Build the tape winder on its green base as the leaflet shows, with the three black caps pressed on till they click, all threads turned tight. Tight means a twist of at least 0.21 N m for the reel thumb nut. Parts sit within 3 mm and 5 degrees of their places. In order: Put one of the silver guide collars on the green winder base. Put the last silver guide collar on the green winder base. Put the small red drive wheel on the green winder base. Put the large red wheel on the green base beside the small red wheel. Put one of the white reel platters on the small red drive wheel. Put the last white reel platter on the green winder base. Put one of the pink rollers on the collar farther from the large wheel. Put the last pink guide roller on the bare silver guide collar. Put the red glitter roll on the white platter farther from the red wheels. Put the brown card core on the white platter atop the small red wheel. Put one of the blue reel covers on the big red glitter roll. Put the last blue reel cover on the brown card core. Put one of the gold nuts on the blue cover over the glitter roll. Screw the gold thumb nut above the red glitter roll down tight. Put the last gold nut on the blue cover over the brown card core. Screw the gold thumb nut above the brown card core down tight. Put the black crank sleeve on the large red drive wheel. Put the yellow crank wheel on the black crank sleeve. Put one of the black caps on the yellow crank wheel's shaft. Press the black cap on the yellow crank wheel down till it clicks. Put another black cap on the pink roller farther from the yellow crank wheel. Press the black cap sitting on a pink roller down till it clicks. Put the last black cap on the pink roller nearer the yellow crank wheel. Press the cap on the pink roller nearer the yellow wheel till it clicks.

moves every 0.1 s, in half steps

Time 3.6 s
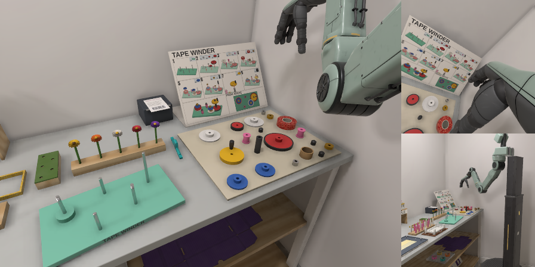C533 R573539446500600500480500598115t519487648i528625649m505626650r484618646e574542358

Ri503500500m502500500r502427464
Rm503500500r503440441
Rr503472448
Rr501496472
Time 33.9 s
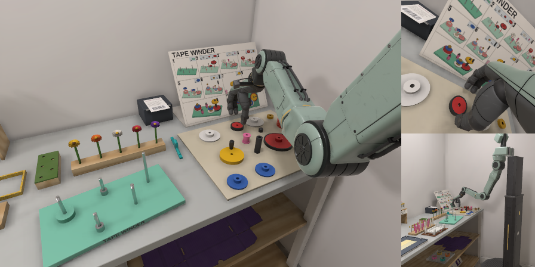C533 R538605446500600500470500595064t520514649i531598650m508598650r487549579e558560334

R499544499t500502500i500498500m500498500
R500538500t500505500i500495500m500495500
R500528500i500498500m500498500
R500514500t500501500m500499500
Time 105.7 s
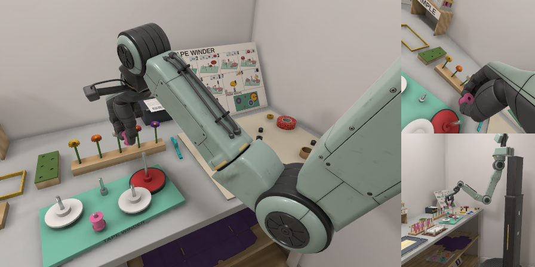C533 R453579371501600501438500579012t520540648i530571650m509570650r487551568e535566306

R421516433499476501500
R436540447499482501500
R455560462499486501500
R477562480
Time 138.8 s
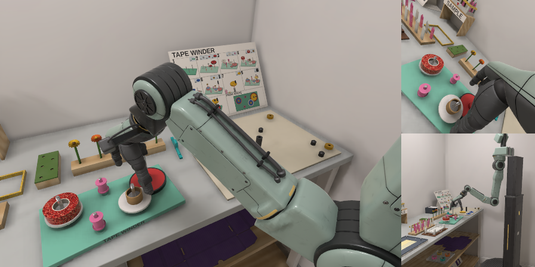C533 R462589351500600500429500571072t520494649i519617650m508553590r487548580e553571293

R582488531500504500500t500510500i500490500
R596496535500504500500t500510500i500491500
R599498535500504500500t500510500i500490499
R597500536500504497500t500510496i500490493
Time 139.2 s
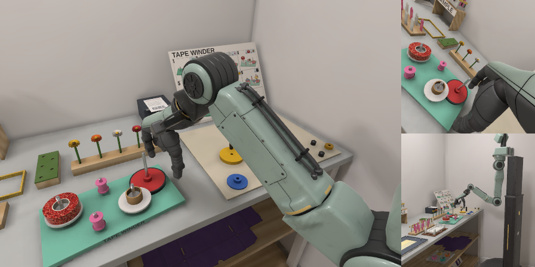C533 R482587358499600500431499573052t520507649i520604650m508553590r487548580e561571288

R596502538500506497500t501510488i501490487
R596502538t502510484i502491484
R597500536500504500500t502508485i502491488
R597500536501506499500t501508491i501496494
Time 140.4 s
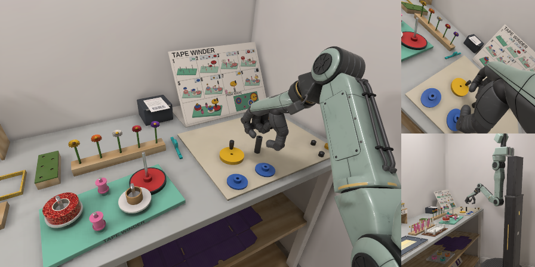C533 R543590381499600500439499579022t522528629i523584630m508553588r487548579e562571284

R539572516i500501500m500500501r500500501
R518564505
R506546500
R500524500
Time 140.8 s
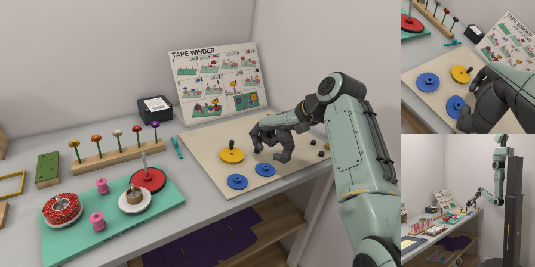C533 R551604384499600499440500580021t522528629i523585630m508553589r487548580e561571282

hold
hold
hold
R500516500t500501500
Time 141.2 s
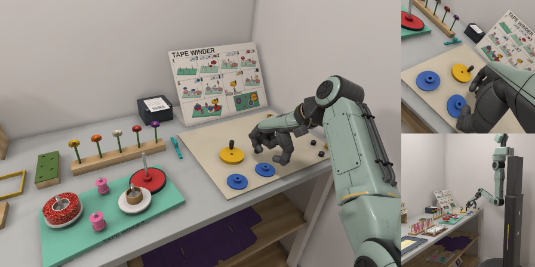C533 R551606384500600500440500580021t522528629i523585630m508553589r487548580e561571281

R500532500t500503499i500497499m500500499r500500498
R500542500t500501500i500499500m500500501r499500500
R500544500t500501500m499500500r500500501
R500538500t500503500i500498500m500500498r500500498
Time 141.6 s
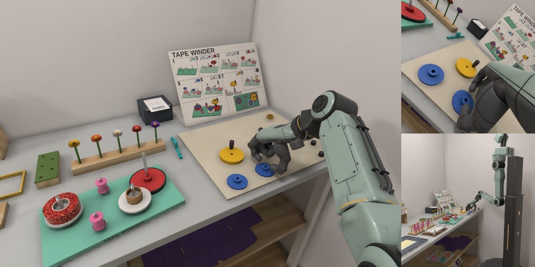C533 R551615384500600499440500580019t522530629i523583630m508553589r486548580e561571279

R500528500t500502500i500498500m500500501r501500500
R500514500t500503500i501496500m500500501r500500501
Rt500499500i500499500r500500501
Rt500502499i500498500m500500498r500500498
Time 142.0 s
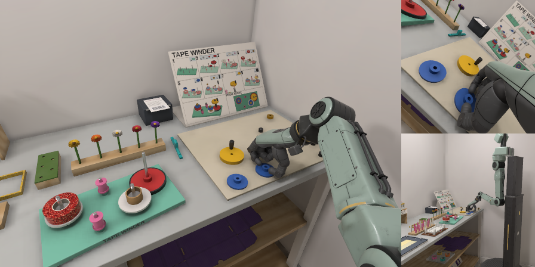C533 R551617384500600500440500580015t522532628i523580630m508553589r487548579e561571279

Rt500503499i500498499m500500496r500500496
Ri500497499
Rt500503499i500497499m500500496r500500496
Rm500500496r500500497
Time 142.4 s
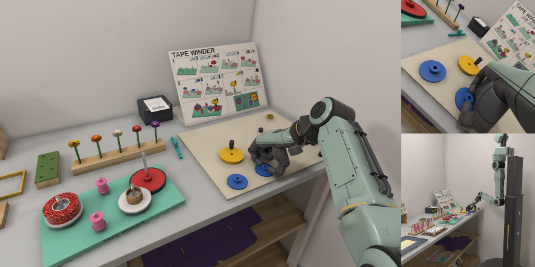C533 R551617384500600500440500580010t523536627i524577629m508553584r487548574e561571279

Rt500500501i500500502m500500505r500500505
Rt500502502i500497502r500500506
Rt500503501
Rt500504500i501495500
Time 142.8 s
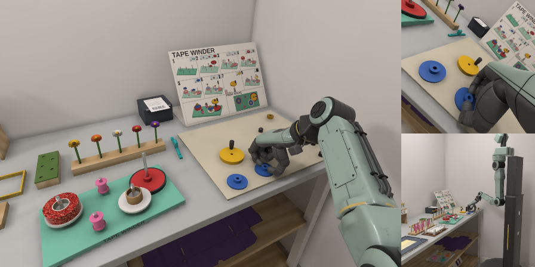C533 R551617384500600500440500580007t522537629i524575631m508552590r487548580e561571279

Rt500499499i500499499
Rt500501498i500497498m500500498r500500498
Rt500503498i500497498m500499496r500500496
Rt500502499i500498499
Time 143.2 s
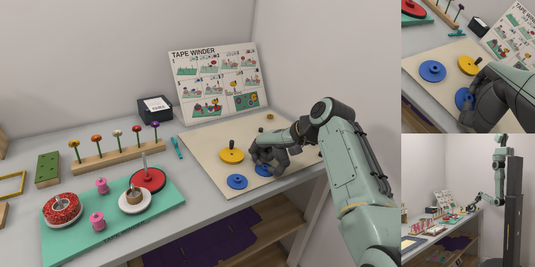C533 R551617384500600500440500580007t522537628i524574630m508552588r487548578e561571279

Rt500501500i500499500m500500496r500500496
Rm500500496
Rr500501498
Rt500502500m500501498
hold
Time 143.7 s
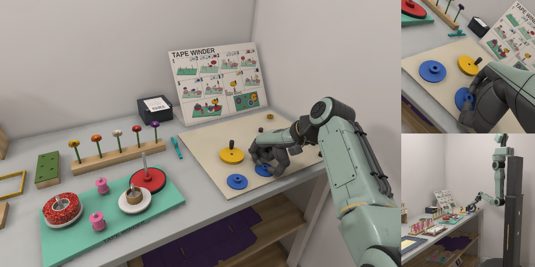C533 R551617384500600500440500580007t522537628i524574630m508552583r487549573e561571279

R500488500
R499462499
R493434498
R486412496500498500500
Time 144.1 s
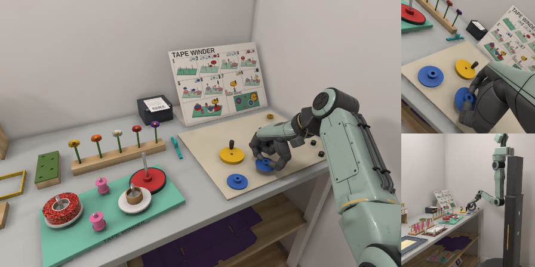C533 R550609384500600500440500580007t522537629i524574630m508553582r487549573e561571280

R471404491
R453408483500496500500t500503499i500497499r500500499
R433422477500494500500m500500499r500501498
R416442473499492501500m500500498r500501498
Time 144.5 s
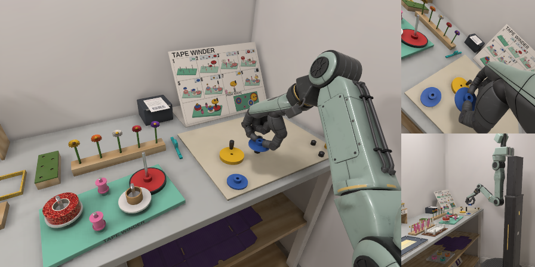C533 R540590381501600501438500578007t522538629i524574630m508553582r487550572e562571283

R405464469499490501500t501504499i501496499m500500497r500501497
R398480468499490501500m500500497
R397492466499490501500m500501497r500501497
R397498466499490501500t500505498i500496498
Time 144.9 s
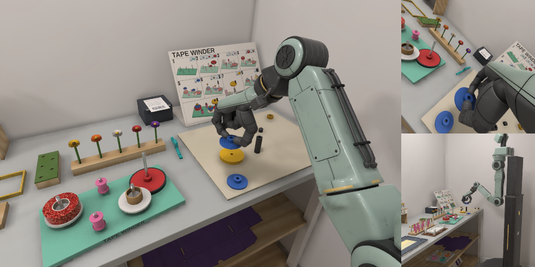C533 R519584374501600500432501574006t523538629i524574631m508553578r487551569e563571284

R397500466500490503500
R397502466500490503500
R397502466500490503500
R396502467500490503500
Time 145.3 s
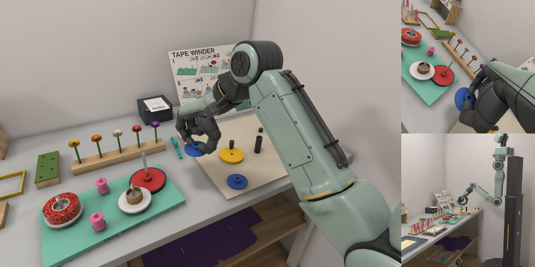C533 R496584366501600500427500569006t523538629i524574631m508554577r487551568e562571287

R396502467499490501500
R396500467499490501500
R394500466500490503500
R396502465500490503500
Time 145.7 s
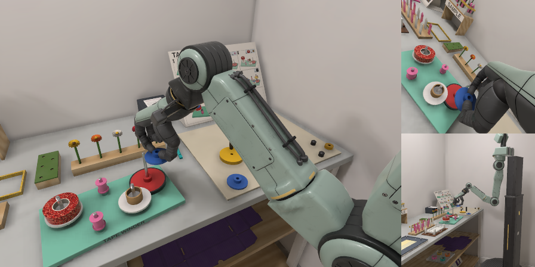C533 R476584360501600500423501564006t523538629i524574631m508554577r487551568e554571294

R397502466501490501500
R396500467501490501500
R396500467499490501500
R397500466499490501500
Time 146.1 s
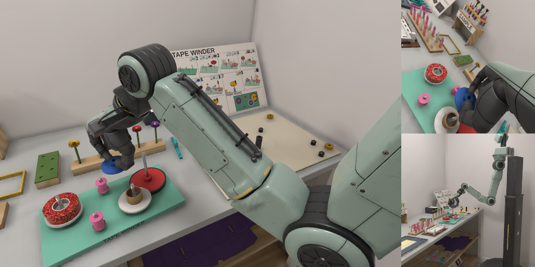C533 R451584351501600500418501557006t523538629i524574631m508554577r487551568e542569299

R397502466500490503500
R397502466500490503500
R407514471499490501500
R421538477501492501500
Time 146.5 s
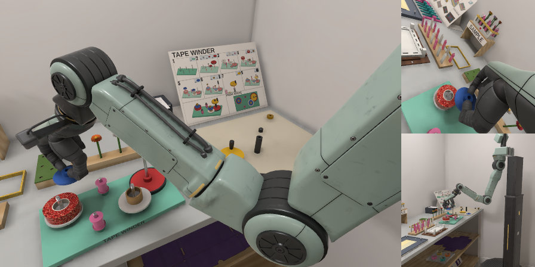C533 R431585344501600500415501552006t523538628i524574631m508554577r487551568e528565302

R446552484500494503500
R475550493
R494534500
R501516501
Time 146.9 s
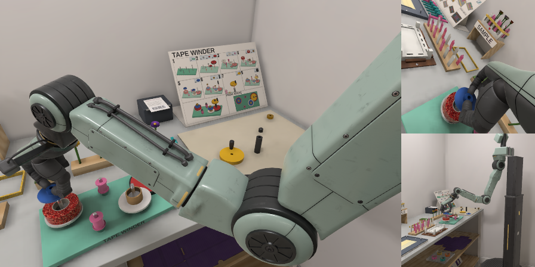C533 R421595341501600500413501549006t523538628i524574631m508554577r487551568e526564301

R501504501t500503499m500500499
Rt500502499i500497499m500500501r500500501
Rm500499503r500499503
R501502501m500499504r500499504
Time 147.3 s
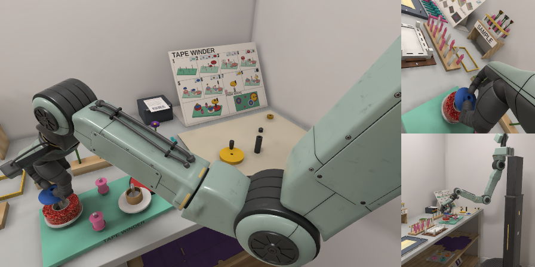C533 R421596341500600500413500549007t523538629i524574631m508554578r487551569e526564301

R501504501m500499503r500499503
R501508501
R501508501
R501508501
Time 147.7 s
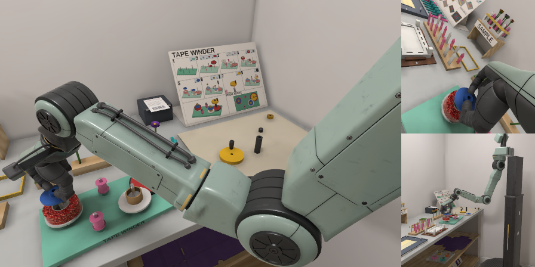C533 R421597342500600500413500549006t523538629i524574631m508553581r487550572e527564301

R500510500
R500510500
R500510500
R500508500
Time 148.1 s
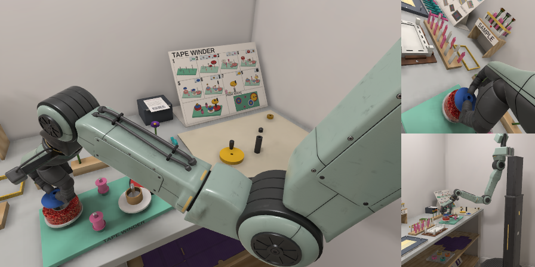C533 R421599342500600500413500549006t523538629i524574631m508553581r487550572e527564301

R500508500
R500510500
R501510499m500500501r500500501
R500508500
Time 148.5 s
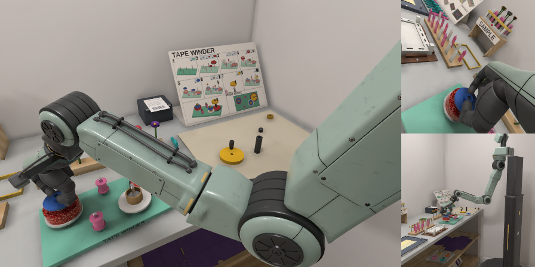C533 R421601342500600500413500549006t523538629i524574631m508553581r487550572e528565300

R500508500
R500508500
hold
hold
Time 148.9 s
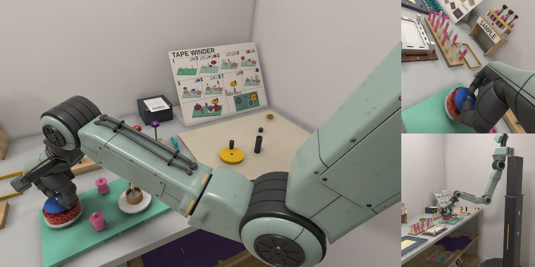C533 R421603341500600500413500549006t523538629i524574631m508553582r487550573e528565300

hold
R500506500t500501500i500499500
R501514501t500501500i500499500
R501512501t500499500i500501500
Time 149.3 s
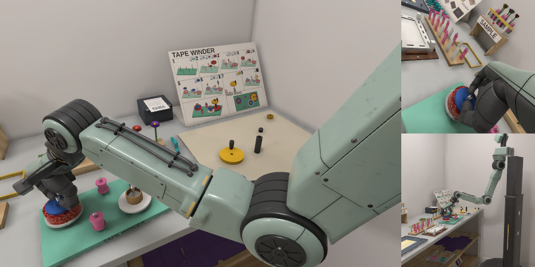C533 R421604342500600500413500549007t523537629i524574631m508553582r487550573e528565300

R500504500
Rt500499500i500501500
Rt500498500i500502500
Rt500494501i499506500
Rt500494500i499508500m500500504r500499503
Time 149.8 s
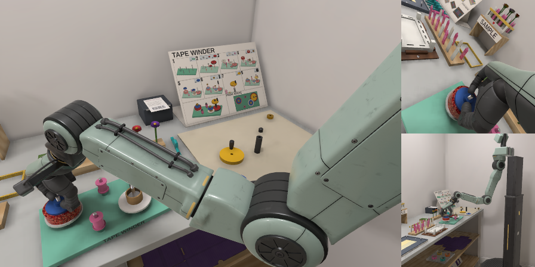C533 R421605342500600500413500549014t522532629i523578630m508553582r487550573e529565300

Rt500497500i499508500m500500506r500499505
Rm500500506r500499505
hold
Rm500500502r500500502
hold
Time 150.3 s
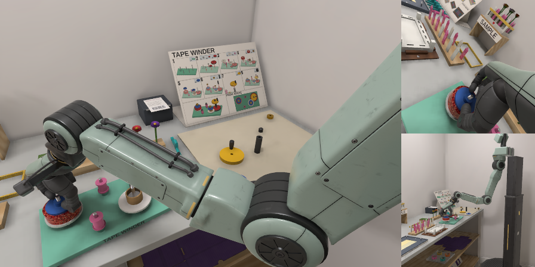C533 R421605342500600500413500549018t522531629i523584630m508552589r487549579e529565300

Ri500499500
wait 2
R500474500i500499500
R504448502t500497499i500502500
R526436509i500502500
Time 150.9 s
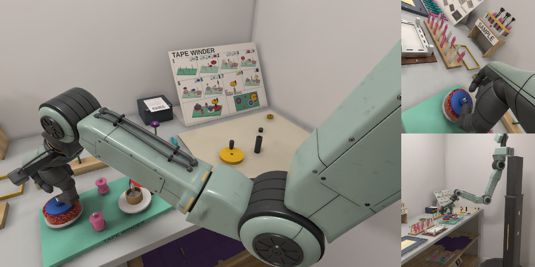C533 R422598342499600500413500549020t522530628i523584630m508552589r487549579e528565300

R556440514t500498500i500501500
R582464523
R600488528500498497500
R607500530500496497500
